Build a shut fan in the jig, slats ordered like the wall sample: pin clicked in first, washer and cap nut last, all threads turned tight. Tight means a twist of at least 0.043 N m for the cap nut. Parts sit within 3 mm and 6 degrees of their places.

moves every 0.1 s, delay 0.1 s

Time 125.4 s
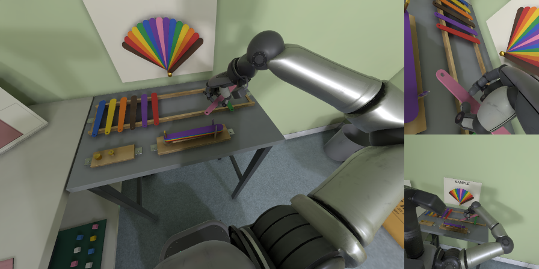C552 R509574339501600501423500564008t514524591i515552592m506538553r492535548e590549288

R453495459499537501500
R455497462500534501500
R460499465500531501500
R469501473500524501500
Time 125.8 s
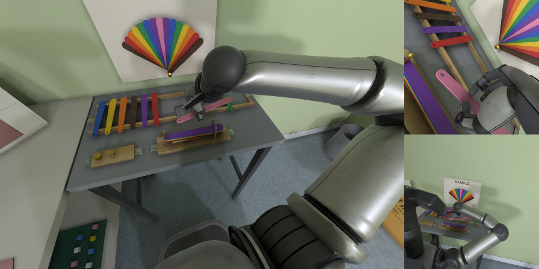C552 R493573325501600500456500590008t514524591i515552592m506538553r492536547e580534290

R478502481500517501500
R488502490500510501500
hold
R498500498
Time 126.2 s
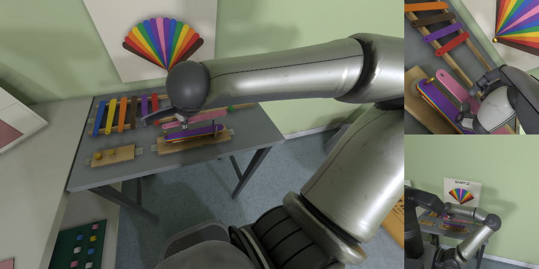C552 R486574319500600500474500597008t514524591i515552592m506538553r492536547e568523289

hold
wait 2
R499506499499501503500
R499511499499501505500e506508505
R499514499499501505500e505509506
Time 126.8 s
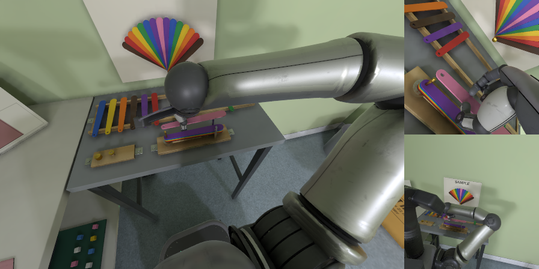C552 R486574319499600500475500597008t514524591i515552592m506538553r492536547e568523289

R499511499
R499510499
R499508499
hold
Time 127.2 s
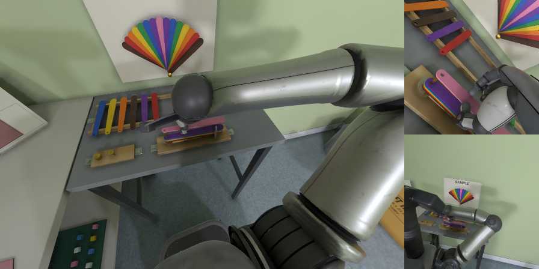C552 R486578318495600499476500597008t514524591i515552592m506538553r492536547e569525291

hold
hold
hold
R499507500
R499513499
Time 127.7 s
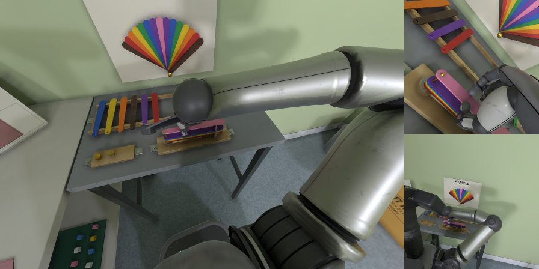C552 R486580318495600499476500597008t514524591i515552592m506538553r492536547e569525291

R499515499
R499512499
R499508500
R499506499t500504499i501495498
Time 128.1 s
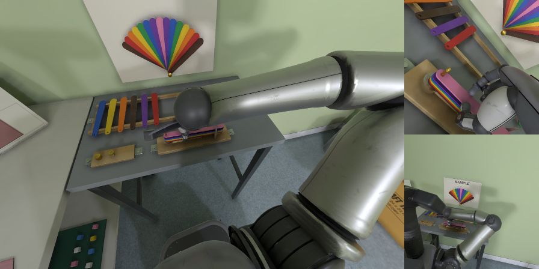C552 R486584318495600499476500597008t514524591i515552592m506538553r492536547e568526292

Rt500501499i500498499
R499500499t500499500i500501500
Rt500498500i500503500
Rt500496501i500504500
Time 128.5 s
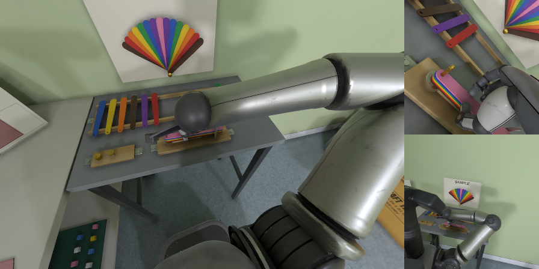C552 R486586318495600499476500597008t514524591i515552592m506538553r492536547e568526292

Rt499495500i499506500m500500501r500500501
Rt500498500m500499504r500499504
Rm500500505r500498506
R498498500500499500500m500500505r500498505
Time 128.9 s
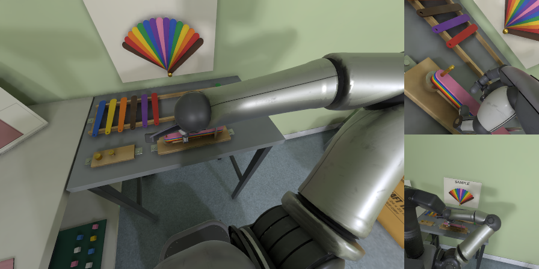C552 R486585318495600499476500597015t514520591i514558592m506537555r492535549e568526292

R494491503500494500500i500500499m499500505r500499504
R488483507500487499500r500500503
R477481514501474499500m500499503
R468484520501463499500e495514517
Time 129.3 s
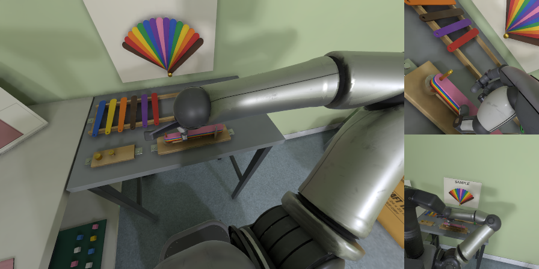C552 R483582320495600499467500594015t514520591i514558591m505537561r492533555e568526293

R462491524501455499500e490519525
R460496526502452499500e484523529
R460500526502451500500e477524531
R459503526502451500500e470528533
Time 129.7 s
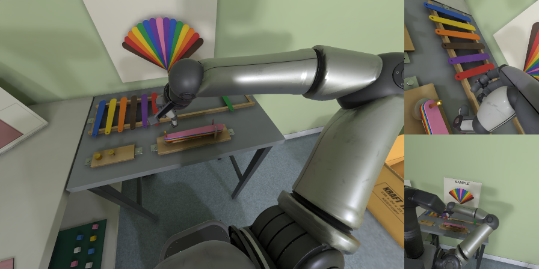C552 R472579327498600498429500571015t514520591i514558591m505536562r492534555e565531299

R460506526502451500500e463531534
R460509525502452500500e455534533
R462511523502454500500
R466512521502459500500
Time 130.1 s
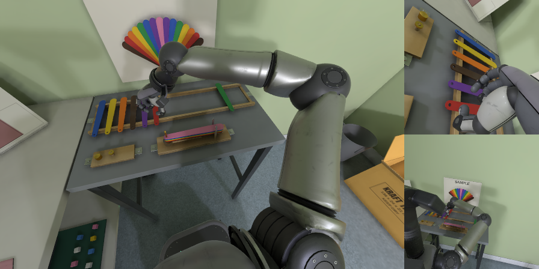C552 R459580335500600498402500521015t514520591i514558591m505536562r492534555e552541311

R474513516502468500500
R482512510502478500500
R491507505501488501500
hold
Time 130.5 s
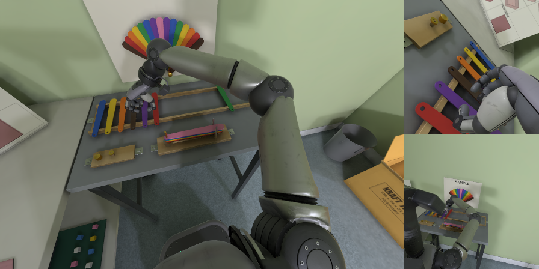C552 R449585342500600499402500479015t514520591i514558591m505536562r492534555e537550316

R499500500
hold
hold
R498502504
R497505508
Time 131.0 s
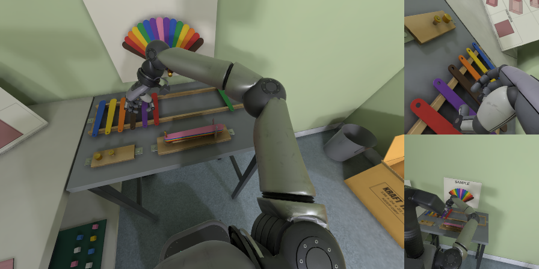C552 R448586342500600500403499475015t514520591i514558591m505536562r492534555e535551317

R497509507
R498511504
R499512500
R500511499
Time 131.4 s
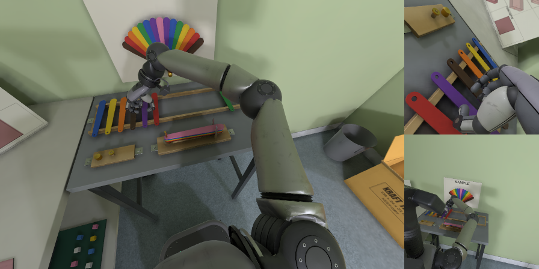C552 R447589345500600500403500475015t514520591i514558591m505536562r492534555e533553317

R500509499
R500506500t500504499i500496500
R499504499t500505499
R499502499t500505500i500495501
